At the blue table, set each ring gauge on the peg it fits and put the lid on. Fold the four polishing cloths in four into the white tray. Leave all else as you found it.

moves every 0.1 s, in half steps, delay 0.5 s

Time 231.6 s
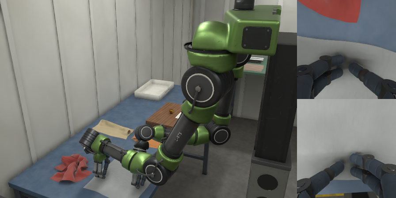C522 R485707493501600501539498592007t500489644i512513645m488512646e575659526 L441707511499600499539501592003t500510643i512489645m488490645e507652448

R502498500 L502498500t500504501i500498501m500497501
R502492500t500497501 L502492500t500504502i500498501m500497501
R502486500 L502486500
R502480500t500499500 L502480500m500499500
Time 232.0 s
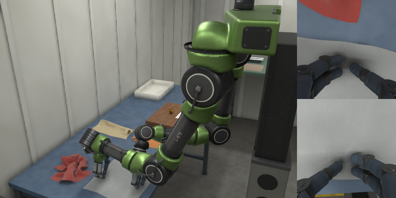C522 R485707493501600501539499592012t500485645i512515646m488514646e575659526 L441706511499600499539501592010t500514644i512486646m488487646e507652448

R502480498t500498499i500503500m500503500 L502480500t500502500i500498500m500498500
R502482498t500499499 L502482502t500501499
R502486500t500496500i500505500m500505500 L502486504t500504499i500496500m500496500
R500490500i500504500m500504500 L502490504i500496500
R500492500t500494500i500506500m500506500 L504492504t500504500i500495500m500496500
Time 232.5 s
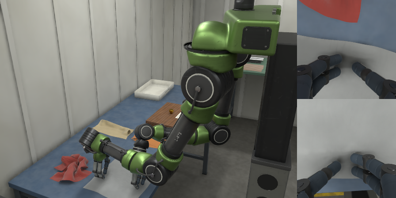C522 R485705493501600501539498592015t500483646i512515646m488515646e575659526 L441705511499600499539501592017t500518646i512484647m488484647e507652448

R500494500t500496500 L504494504t500504500i500495500m500496500
R502494500t500495500i500505500m500505500 L504494504t500505500i500495500m500495500
R502494500t500496500i500505500m500505500 L504494504t500505500i500495500m500495500
R502494500t500495500i500506500m500506500 L504492504t500504500i500496500m500495500
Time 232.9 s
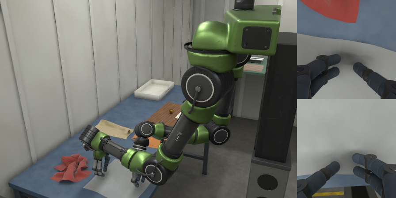C522 R485702493501600501539498592021t500480645i512518646m488518646e575659526 L441702512499600499539501592022t500520646i512482647m488481647e507652448

R502494500t500495500i500505500m500505500 L504492504t500505500i500495500m500495500
R502494500t500495500i500505500m500505500 L502494504t500504500i500495500m500495500
R502494500t500495500i500505500m500505500 L502494504t500505500i500494500m500494500
R502494500t500495500i500505500m500505500 L504494504t500504500
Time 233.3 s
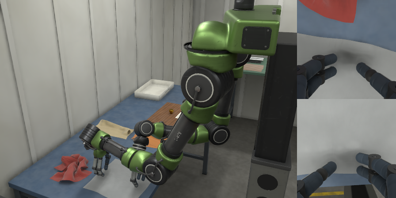C522 R484702493501600501539499592032t500475646i512524647m488524646e574659526 L442702512499600499539501592032t500525646i512476647m488476647e507651449

R502494500t500495500i500505500m500505500 L504494504t500506500i500495500m500494500
R502494502t500495500i500505500m500505500 L504494504i500496500
R502494502t500495500i500505500m500505500 L504494504t500506500i500494500m500494500
R502494500t500495500i500505500m500505500 L504494504
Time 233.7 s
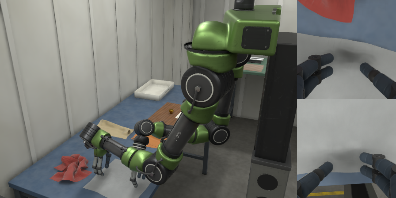C522 R484701493501600501539499592044t500469646i512530647m488530647e574659526 L442701513499600499539501592043t500531646i512470647m488471647e507651449

R502494500t500495500i500506500m500506500 L504494504t500506500i500494500m500494500
R502494500t500495500i500505500m500505500 L502492504i500495500
R502494500t500495500i500506500m500506500 L502492504t500506500i500494500m500494500
R502494500t500495500i500505500m500505500 L502492506t500505500i500495500m500495500
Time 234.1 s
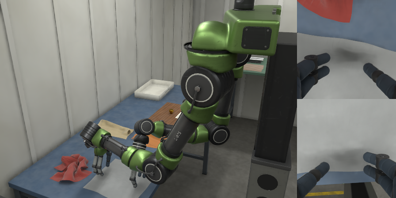C522 R485700493501600501539498592055t500463646i512535647m488535647e574659526 L442700514499600499539501592054t500536646i512465647m488465647e507651449

R502494500t500494500i500506500m500506500 L504494506t500506500i500494500m500494500
R502494500t500495500i500505500m500505500 L504494504t500505500i500495500m500495500
R502494500t500494500i500506500m500506500 L504494504t500506500i500494500m500494500
R502494500t500495500i500505500m500505500 L504494504t500505500i500494500m500494500
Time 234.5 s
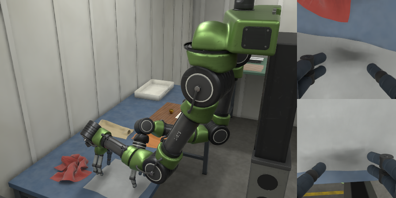C522 R485699493501600501539498592067t500457646i512541647m488541647e574659526 L443699514499600499539501592066t500542646i512459647m488459647e507651450

R502494500t500495500i500506500m500506500 L504494504t500506500i500494500m500494500
R502494500t500496500i500504500m500504500 L502494504
L502496502
hold
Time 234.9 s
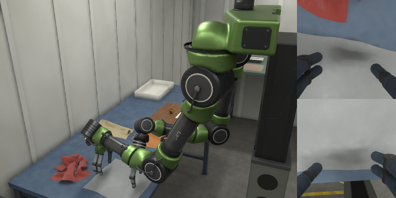C522 R485698493501600501539499592079t500451646i512548647m488548647e574659526 L443698515499600499539501592079t500549646i512453647m488453647e507651450

hold
R502514502500506500500 L504512498500506500500
R502528502500512500500 L506526498500512500500
R504536502500516500500 L508534498500516500500
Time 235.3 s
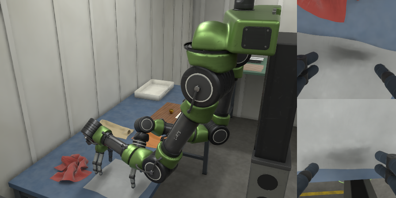C522 R485697493501600501539499592091t500446646i512553647m488553647e574659526 L443697516499600499539501592091t500555646i512447647m488447647e507651451

R502534502500514500500 L506534500500516500500
R502528502500510502500 L506528500
R502524502 L504522500
R502518500 L502518498
R502514498 L502514498
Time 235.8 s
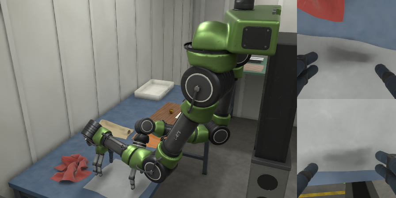C522 R485700493501600501543498590092t500445646i512554647m488554647e575659526 L444700516499600499543501590092t500555646i512446647m488446647e507651451

R502510498 L502510498
hold
hold
L502502500498500500500t500496500i500502500m500502500
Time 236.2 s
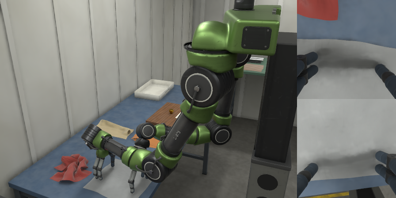C522 R485705494501600501548499588092t500445646i512554647m488554647e577659526 L444705516499600499548501588092t500555646i512446647m488446647e507651451

Lt500492500i500505500m500505500
Lt500492500m500506500
Li500505500
R502500500t500503500i500498500m500498500 Lt500496500m500503500
R502500502t500508500i500494500m500494500 L504502500t500498500i500501500m500501500
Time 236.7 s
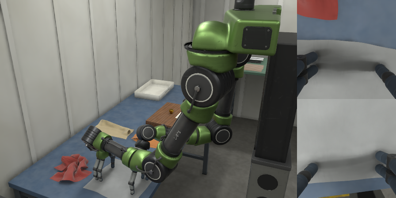C522 R485707493500600501548499588092t500445646i512554647m488554647e577659526 L444706516499600499548501588092t500555646i512446647m488446647e507651451

R504500504t500517500i500487500m500487500 L504502502t500500501
R504500506t500525498i500481499m500480499 L506502504t500501500m500499499
R506500506t500524497i500481499m500480499 L506502504t500499500i500502500m500501500
R506502508t500517497i500484498m500484498 L506502506t500495500i500503500m500503500
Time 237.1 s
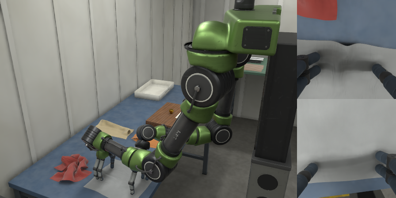C522 R485707494500600501548499588092t500445646i512554647m488554647e577659526 L444706516499600499548501588081t500550645i512450647m488451647e506651451

R504500506i500489499m500489499 L506502506t500489500i500508500m500508500
R504500506t500499501i500498500m500498500 L506502506t500481498i500514499m500514499
R504498506t500493502i500503501m500503501 L506502504t500476496i500518498m500518498
R506500506t500483502i500514501m500514501 L506502504t500481496i500516498m500516498
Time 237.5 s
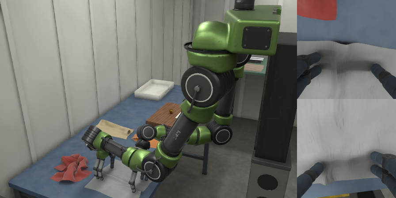C522 R485707494500600501548499588066t500459645i512542647m488543647e577659526 L444706517499600499548501588079t500548646i512451647m488452647e506650451

R506500506t500492502i500505501m500506501 L506500506t500490498
R506500506t500489501i500508501m500509501 L506500506t500501501i500502500m500502500
R506500506t500493501m500506501 L506498506t500512503i500493501m500493501
Rt500493500i500503500m500504500 L504498504t500517504i500489502m500488502
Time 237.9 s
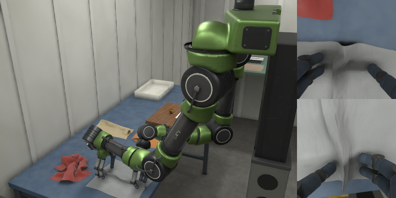C522 R486707495500600501548499588035t500475643i512527645m488527645e578659527 L445706518499600499548501588063t500539645i512458647m488459647e506650452

Ri500502500m500503500 Lt500515502i500489501m500489501
Lt500512501m500493501
Ri500499500m500501500 Lt500509500i500497500
Rt500505500i500496500m500496500 Lt500507500
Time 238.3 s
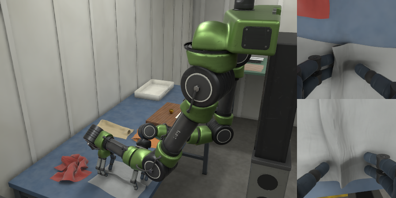C522 R486707496500600501548499588056t500463645i512536647m488536646e579659527 L446707519499600498548502588031t500522642i512473645m488474645e507650452

Rt500511499i500492499m500492499
Rt500514499i500490499m500489499
Rt500512499i500491499m500491499
Ri500493499m500493499 Lt500497500i500503500m500503500
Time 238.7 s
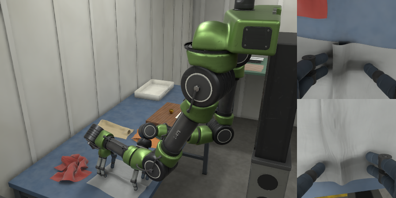C522 R487707497500600501548499588066t500457645i512539647m488540647e579660527 L446706519499600498548502588058t500538645i512462646m488462646e507650452

Rm500496500 Lt500492500i500506500m500506500
Rt500497501i500503501m500502501 Lt500488499i500508499m500508499
Rt500486501i500513501m500511501 Li500507499m500507499
Rt500484501m500511501 Lt500503500i500496500m500495500
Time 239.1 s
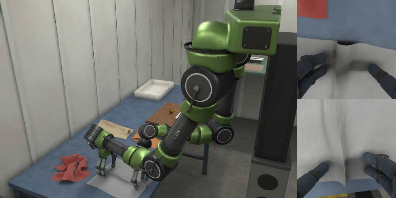C522 R487707497500600501548499588051t500465645i512532646m488534646e579660527 L446706519499600498548502588065t500543645i512461646m488461647e507650452

Rt500485500m500510500 Lt500507501
Rt500491500m500507500 Lt500509502i500493501
Ri500501500 Lt500507501m500496500
L502502500
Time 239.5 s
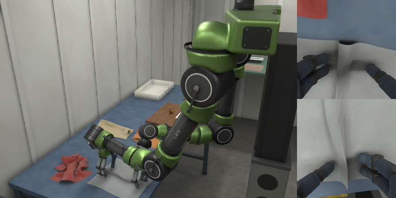C522 R487707497500600501548499588039t500471644i512527646m488528646e579660527 L446706519499600498548502588055t500538645i512465646m488466647e507650452

Rt500501500 Lm500499500
Lt500502500
R502500502t500503501m500501501 L504502502t500491499i500507499m500507499
R504500506t500504501m500500501 L504502504t500482497i500513498m500514498
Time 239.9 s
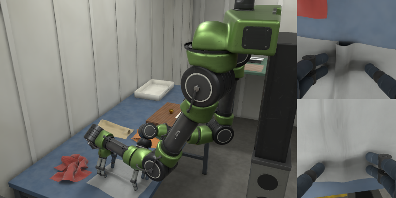C522 R487707497500600501548499588067t500455645i512539646m488539646e579660527 L446706519499600498548502588059t500539645i512463646m488462647e507650452

Rt500505501 L504502506t500476495i500518497m500518497
R506502508m500499500 L504502506t500478495i500518497m500517497
R506502506t500504500m500499500 L506500508t500486497i500514498m500513498
R506502508m500499500 L506498508t500494499i500507499m500507499
R506502506t500503499m500499500 Lt500503502i500500501m500500501
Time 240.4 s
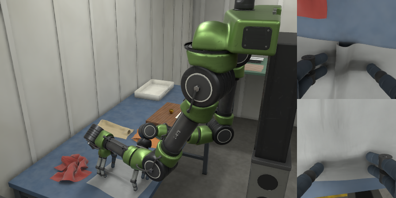C522 R487707497500600501548499588068t500455646i512539646m488542647e579660527 L446706519499600499548501588058t500539645i512464646m488464646e507650452

R506502508m500499500 L504498506t500509504i500493503m500494503
R506502506t500502500 L504498506t500512504i500490503m500491503
R506502506 L506498508t500507503i500495502m500495502
R506502506 L506500506t500504502i500496501
